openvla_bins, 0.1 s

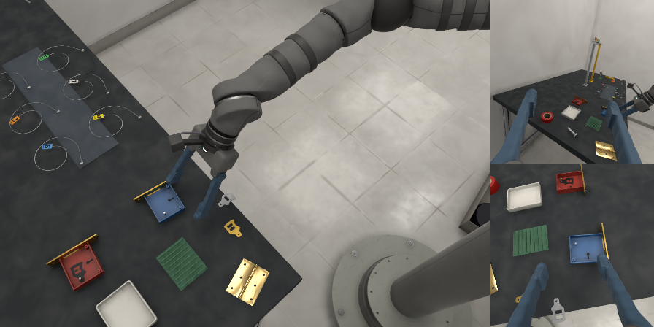R -125 67 818, -44 71 55, -63 -68 37, 90. L 68 296 436, -93 -28 23, 36 -81 46, 124. Camera 799, 0 -49 -87

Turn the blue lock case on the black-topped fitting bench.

120 128 130 125 126 132 206 128 128 128 128 128 128 255
